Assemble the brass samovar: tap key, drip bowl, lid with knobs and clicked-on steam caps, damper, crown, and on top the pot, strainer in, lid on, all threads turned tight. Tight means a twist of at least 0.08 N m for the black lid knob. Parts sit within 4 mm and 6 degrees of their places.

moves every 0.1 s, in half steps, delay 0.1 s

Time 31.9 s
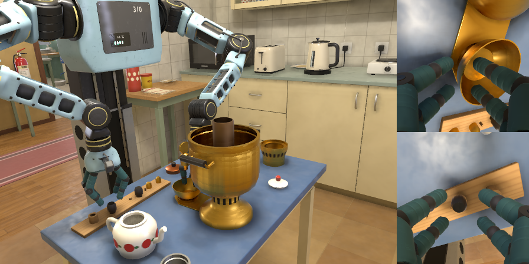C520 R434603419500600500414500449033t519476631i519525631m481525631r481475631e379504388 L488612449481590461463456418022t518519631i519481631m481481631r481519631e533524527

hold
L501494506
L502480511
L506466516
L509458520
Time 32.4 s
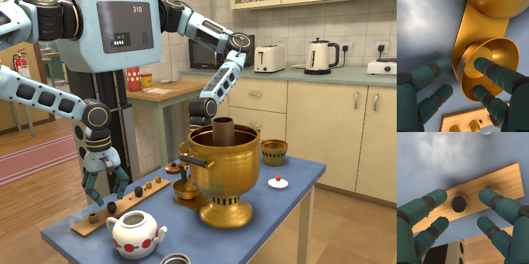C520 R434603419500600500414500449033t519476631i519525631m481525631r481475631e379504388 L489610450481590461463456418023t518519631i519481631m481480631r481520631e534523528

L510456521
L509456520
L508464517
L502478511
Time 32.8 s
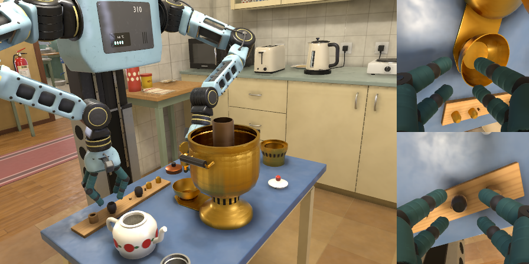C520 R434603419500600500414500449033t519476631i519525631m481525631r481475631e379504388 L490603453481590460463456418023t518519631i519481631m481480631r481520631e536519532

hold
hold
hold
L507500526505504496500t500505500i500494500m500495500r500505500
L515500555510506492500t500517500i500483500m500483500r500517500
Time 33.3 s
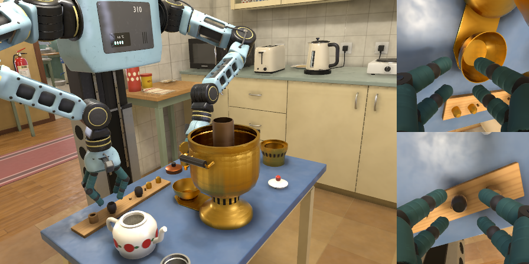C520 R434603419500600500414500449033t519476631i519525631m481525631r481475631e379504388 L491601454481590461463456418023t518519631i519481631m481480631r481520631e537518534

L526502593518508487500t500528500i500472500m500472500r500528500e515470543
L533504619521512485500i500476500r500524500e516464557
L539504639527514484500e514458568
L541504647530516483500e508462576
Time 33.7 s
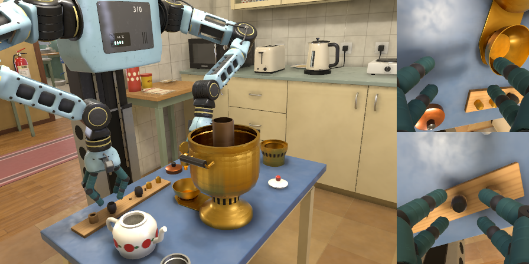C520 R434603419500600500414500449033t519476631i519525631m481525631r481475631e379504388 L495601467485594469457465417070t518544631i519458632m481458632r481542632e540514540

L542506650531516482500e503464578
L541506647531514482500e494474584
L537506635529514485500e486484586
L532508620526512488500e480492580
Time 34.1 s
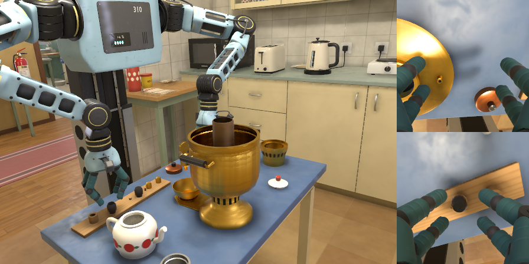C520 R434603419500600500414500449033t519476631i519525631m481525631r481475631e379504388 L503602492493599485447484417081t518548631i519452631m481452631r481548631e540508555

L524508596521510490500e480498565
L520506572517508492500e483498549
L511504543
L506502520
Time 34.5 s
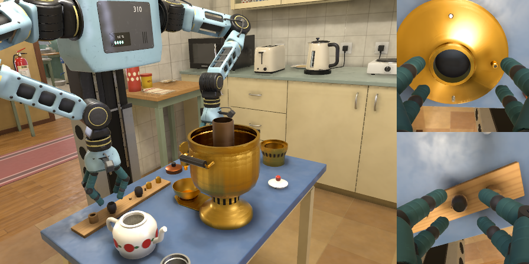C520 R434603419500600500414500449033t519476631i519525631m481525631r481475631e379504388 L508604510499600498441498419081t518548631i519452631m481452631r481548631e537506568

hold
hold
hold
L497514501
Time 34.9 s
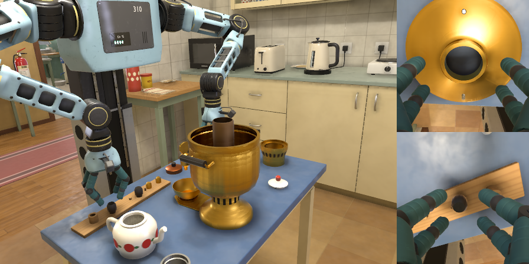C520 R434603419500600500414500449033t519476631i519525631m481525631r481475631e379504388 L509604512500600500440500420081t518548631i519452631m481452631r481548631e536506569

L497528501
L497540501500498500500
L496544502
L497538501
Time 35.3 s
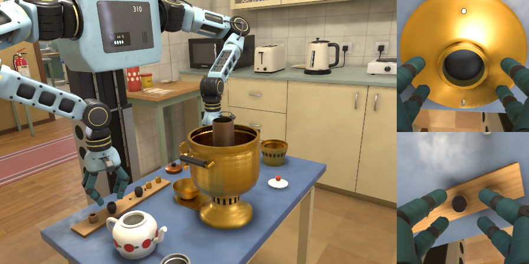C520 R434603419500600500414500449033t519476631i519525631m481525631r481475631e379504388 L508609512500600501441500419081t518548631i519452631m481452631r481548631e537508567

L498530503
L499518502
hold
hold
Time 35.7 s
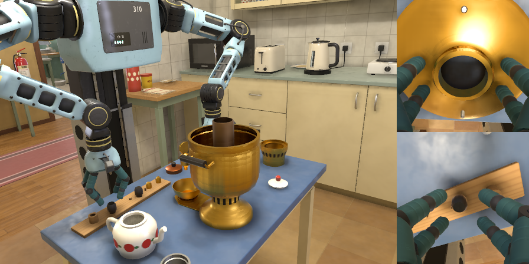C520 R434603419500600500414500449033t519476631i519525631m481525631r481475631e379504388 L508614512500600501441500419081t518548631i519452631m481452631r481548631e537511565

hold
Lt500493500i500506500m500506500r500495500
Lt500487500i500512500m500512500r500489500
Lt500487500m500512500r500489500
Lt500488500i500511500m500512500r500489500
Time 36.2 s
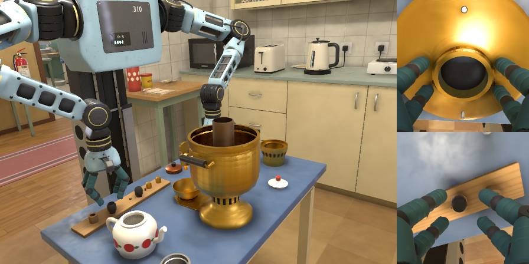C520 R434603419500600500414500449033t519476631i519525631m481525631r481475631e379504388 L508614512500600500441500419065t518539631i519458631m481459631r481542631e537512565

Lt500501500i500511500m500511500r500488500
Lt500495499i500508499m500508499r500493499
Lt500483497i500524495m500523495r500479495
Lt500472493i500537488m500537488r500464488
Lt500471492i500540486m500540486r500461486
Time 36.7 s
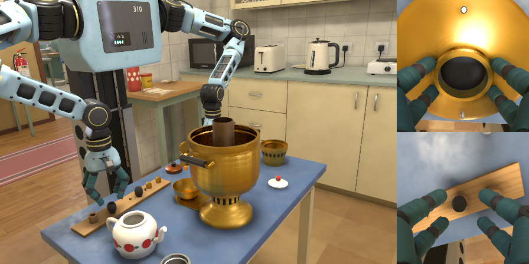C520 R434603419500600500414500449033t519476631i519525631m481525631r481475631e379504388 L508614512500600500441500419056t518536631i519464631m481465631r481535631e537512565

Li500540486
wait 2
L498476499
L498448496498498499500
L498414480498490499500
